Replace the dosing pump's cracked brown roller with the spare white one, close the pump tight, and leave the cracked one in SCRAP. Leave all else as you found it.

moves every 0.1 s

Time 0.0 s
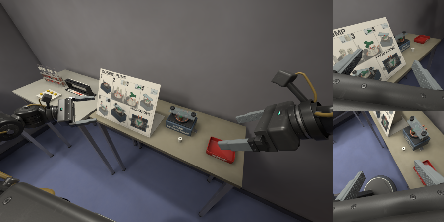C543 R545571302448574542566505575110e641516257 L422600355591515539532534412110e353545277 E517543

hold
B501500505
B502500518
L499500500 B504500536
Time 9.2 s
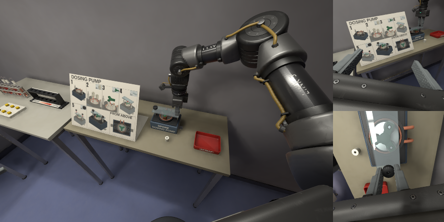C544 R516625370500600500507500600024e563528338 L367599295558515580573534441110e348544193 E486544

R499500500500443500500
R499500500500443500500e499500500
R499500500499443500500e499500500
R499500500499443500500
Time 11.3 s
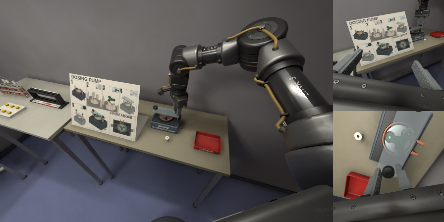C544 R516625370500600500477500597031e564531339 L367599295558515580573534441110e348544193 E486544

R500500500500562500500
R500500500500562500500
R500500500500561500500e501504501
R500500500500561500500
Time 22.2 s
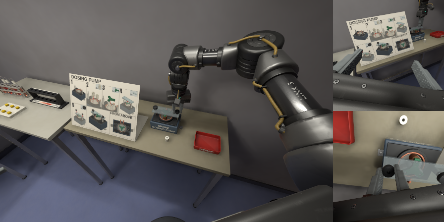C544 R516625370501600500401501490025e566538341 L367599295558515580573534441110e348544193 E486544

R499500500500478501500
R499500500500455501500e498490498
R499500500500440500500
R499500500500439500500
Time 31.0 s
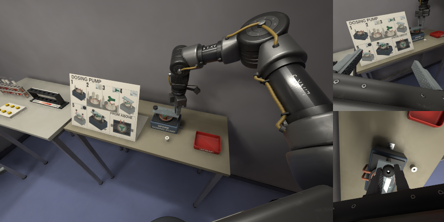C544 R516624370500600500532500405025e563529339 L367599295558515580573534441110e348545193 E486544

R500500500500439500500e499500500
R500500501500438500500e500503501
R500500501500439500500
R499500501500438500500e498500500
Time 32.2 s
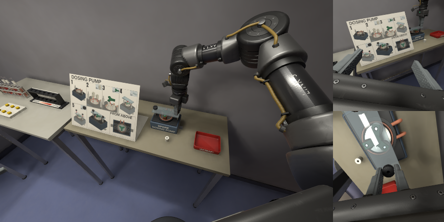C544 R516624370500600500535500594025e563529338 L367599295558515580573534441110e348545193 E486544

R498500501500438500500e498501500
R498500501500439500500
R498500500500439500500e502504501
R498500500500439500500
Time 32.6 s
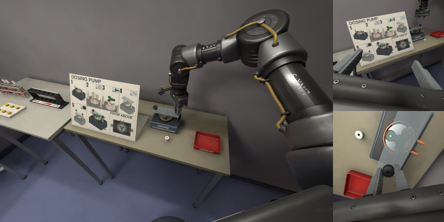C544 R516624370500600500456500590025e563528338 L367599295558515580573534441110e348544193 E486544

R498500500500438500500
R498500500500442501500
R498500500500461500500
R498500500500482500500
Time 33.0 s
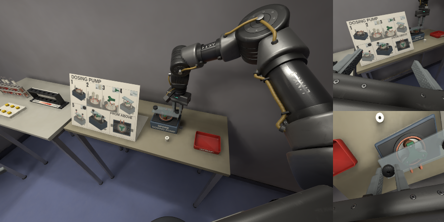C544 R516624370501600500411500546025e561525337 L367599295558515580573534441110e348544193 E486544

hold
hold
hold
R499500500500501501510
R499500500500501501507
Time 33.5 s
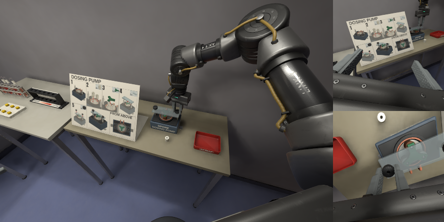C544 R516624370500600500410500544029e561525337 L367599295558515580573534441110e348544193 E486544

R499500500500501500500
R500500500
R501500500500513500500
R501500500500534500500
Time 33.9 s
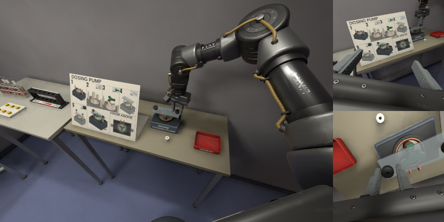C544 R516624370500600500412500548032e562526337 L367599295558515580573534441110e348544193 E486544

R500500500500552500500
R500500500500560500500
R500500500500562500500
R501500500500561500500
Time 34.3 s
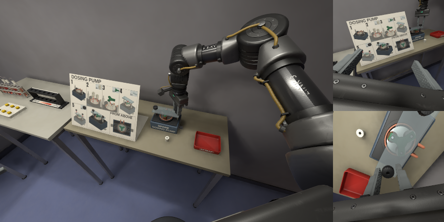C544 R516624370500600500468500595032e564530339 L367599295558515580573534441110e348544193 E486544

R501500500500561500500
R500500499500561500500
R500500500500561500500e503509502
R500500500500561500500e501501500
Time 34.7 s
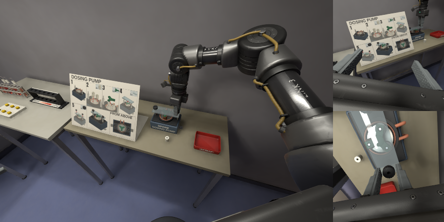C544 R516624370500600500547500588032e566535340 L367599295558515580573534441110e348544193 E486544

R500500500500562500500
R500500499500562500500e499499500
R500500500500561500500
R500500500500560500500e500496499
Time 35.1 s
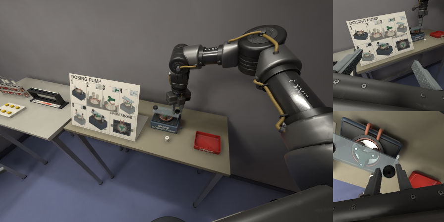C544 R516624370500600500597500526032e566535340 L367599295558515580573534441110e348544193 E486544

R501500500500561500500
R500500500500561500500e499496499
R500500500500562500500
R500500500500561500500e498498500
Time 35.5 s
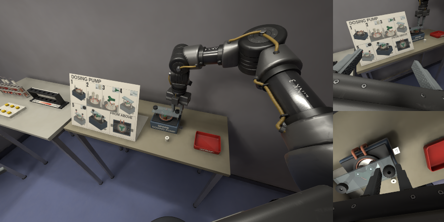C544 R516624370500600500585500447032e566535340 L367599295558515580573534441110e348544193 E486544

R500500500500561500500
R501499500500561500500e499496499
R501500500500561500500
R500499500500561500500e498496499
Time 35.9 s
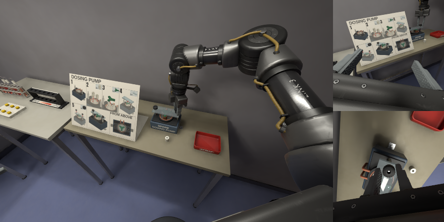C544 R516624370500600500520500402032e566535340 L367599295558515580573534441110e348544193 E486544

R500500500500561500500
R500500500500561500500e497498500
R500501499500561500500e500501500
R500500500500561500500e499497499
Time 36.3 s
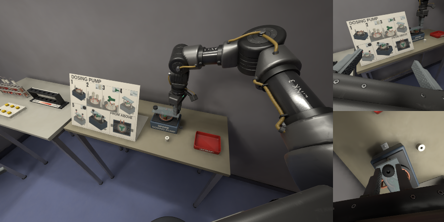C544 R516624370500600500442500418032e566535340 L367599295558515580573534441110e348544193 E486544

R500500500500561500500
R500499500500562501500e504505501
R500500500500549501500
R501500500500527500500
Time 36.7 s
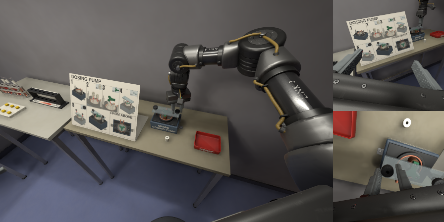C544 R516624370500600500402500483032e567537340 L367599295558515580573534441110e348544193 E486544

hold
hold
R500500499500500500481
hold
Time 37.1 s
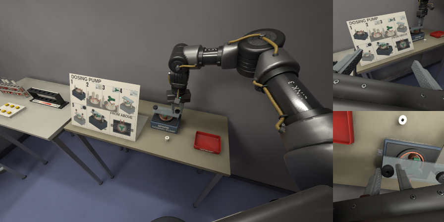C544 R516624370500600500400500490032e566537341 L367599295558515580573534441110e348544193 E486544

hold
hold
hold
hold
hold
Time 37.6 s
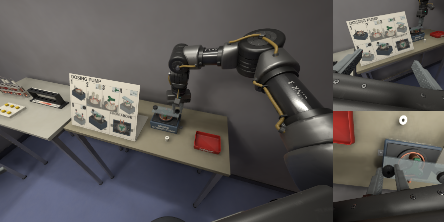C544 R516624370501600500400501491025e566537341 L367599295558515580573534441110e348544193 E486544

hold
R499499500500477501500
R499499500500454500500
R499499500500440500500e496489498
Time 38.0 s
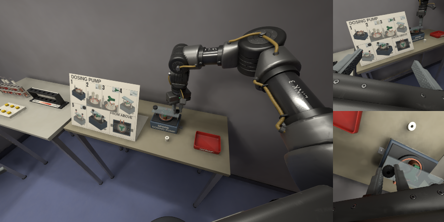C544 R516624370500600500411501454025e566536340 L367599295558515580573534441110e348544193 E486544

R499499500499439500500
R499499500499439500500e494487497
R499499500500438500500
R499500500500439500500e494485496
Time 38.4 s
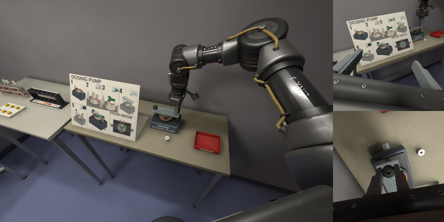C544 R516624370500600500472500404025e565532339 L367599295558515580573534441110e348545193 E486544

R499500500500439500500
R499500500500439500500e497493498
R499499500499438500500e500501500
R499499500499438500500
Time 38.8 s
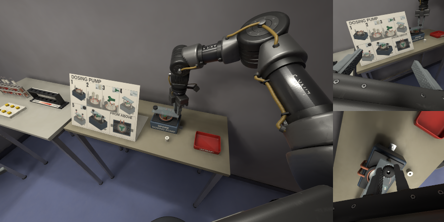C544 R516624370500600500542500409025e563529338 L367599295558515580573534441110e348545193 E486544

R499499500500439500500e499500500
R499499500500439500500
R499499500500439500500e500503501
R499499500500439500500
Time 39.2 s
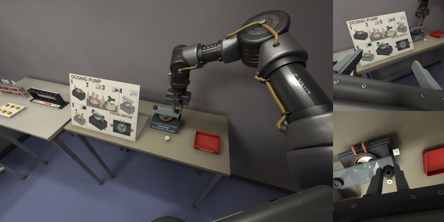C544 R516624370500600500597500478025e563528338 L367599295558515580573534441110e348544193 E486544

R499499500500439500500e500502501
R499499500500438500500
R499499500500438500500e499500500
R499499500500439500500e499501500
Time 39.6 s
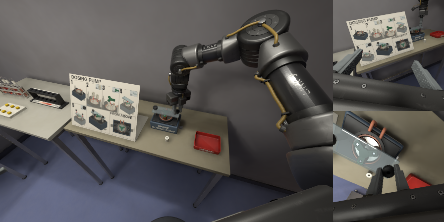C544 R516624370500600500583500556025e563528338 L367599295558515580573534441110e348544193 E486544

R499499500500438500500
R499499500500439500500e498500500
R499499500500439500500
R499498500500439500500e501502501
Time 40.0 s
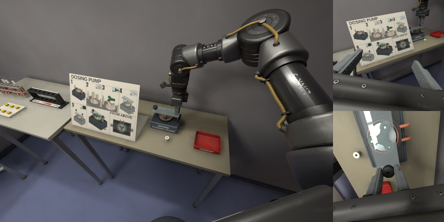C544 R516624370500600500516500599025e563528338 L367599295558515580573534441110e348544193 E486544

R499498500500438500500
R499497500500439500500e501502501
R499497500500439500500
R499497500500439500500
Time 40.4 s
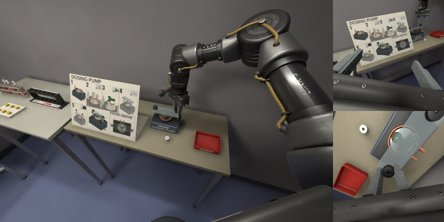C544 R516624370500600500439500579025e563528338 L367599295558515580573534441110e348545193 E486544

R499499500500442500500
R499499500500462500500
R500499501500483500500
hold
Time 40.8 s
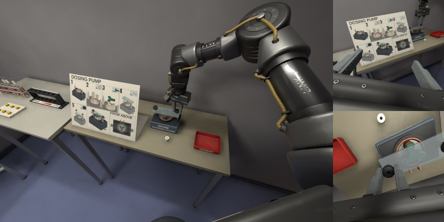C544 R516623370500600500410500544025e561525337 L367599295558515580573534441110e348545193 E486544

hold
R500500500
R500496500
R500490500500503500500
R503486500500508500500
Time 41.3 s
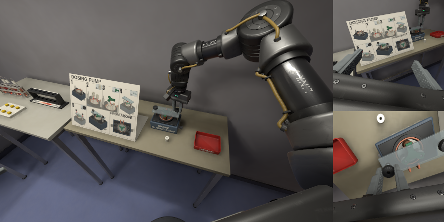C544 R516621370500600500412500547025e561524336 L367599295558515580573534441110e348545193 E486544

R508488498500514500500
R513494497500519500500
R518501496500520500500
R521506496500521500500
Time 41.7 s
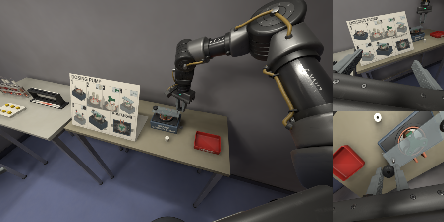C544 R521619369500600500425500566025e567523336 L367599295558515580573534441110e348545193 E486544

R521509497500521500500
R520511496500521500500
R518513496500520500500e522517503
R515514497500520500500e520520504
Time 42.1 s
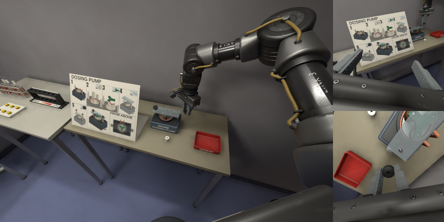C544 R529623368500600500447500585025e575526337 L367599295558515580573534441110e348544193 E486544

R513515498500520500500e516518503
R511515498500521500500
R509516498500521500500
R506514498500521500500
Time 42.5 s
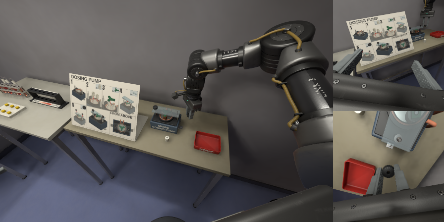C544 R533629367500600500472500596025e580533338 L367599295558515580573534441110e348544193 E486544

R505516499500520500500
R504518499500520500500
R504520500500521500500
R502521500500521500500
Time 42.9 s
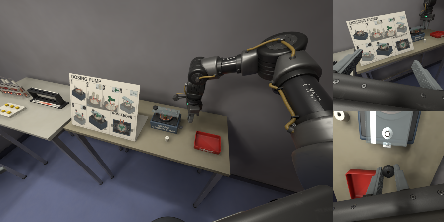C544 R534636367500600500500500600025e581539339 L367599295558515580573534441110e348544193 E486544

R501522500501520500500
R500523500501520500500
R500523499500521500500
R500524499500521501500
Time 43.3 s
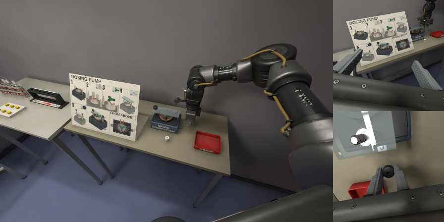C544 R534645367500600500527500596025e581546341 L367599295558515580573534441110e348544193 E486544

R500523500500520501500
R501521501501516500500
R501517500500509500500
R500512499
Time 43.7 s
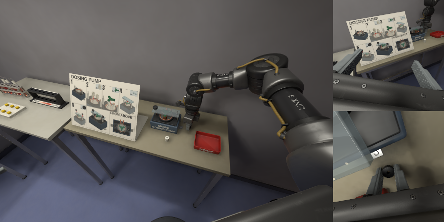C544 R535653367500600500544500590025e581553341 L367599295558515580573534441110e348544193 E486544

R500505500500501500500
hold
hold
R500501500500500500513
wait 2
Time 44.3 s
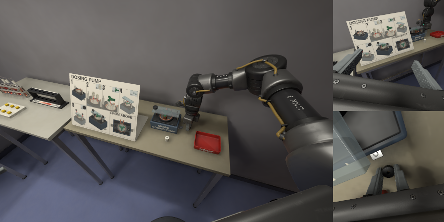C544 R534654367500600500545500589030e581554341 L367599295558515580573534441110e348544193 E486544

hold
R500498500
R500489499500501500500
R500477499500504500500
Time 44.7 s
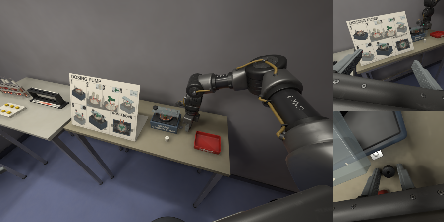C544 R534653367500600500545500589038e581553341 L367599295558515580573534441110e348544193 E486544

R501466500500510500500
R500460500500516500500e505475497
R500459500500520500500e503475497
R497459501500521500500e502473496
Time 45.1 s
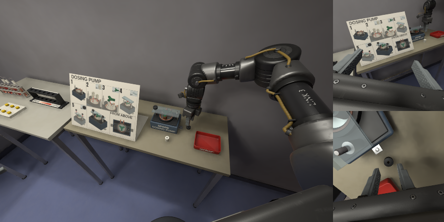C544 R534639367500600500561500580038e583545340 L367599295558515580573534441110e348544193 E486544

R494461502500521500500e496471496
R489464503499521500500e489473497
R484468504499521500500e485477498
R480474504500521500500e479481499
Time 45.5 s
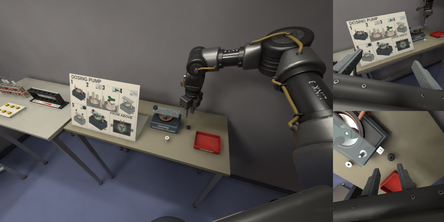C544 R531626368500600500578500562038e580535339 L367599295558515580573534441110e348544193 E486544

R477480505500520499500e475483499
R474485507500520500500e472488500
R470489508500520500500e468494501
R466491509500521500500e463494500
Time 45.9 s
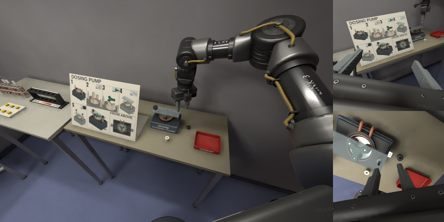C544 R521618370500600500594500535038e570530339 L367599295558515580573534441110e348544193 E486544

R462492509500521500500e458496499
R460493510500521500500
R460493510500520500500
R460493510500520500500e452504495
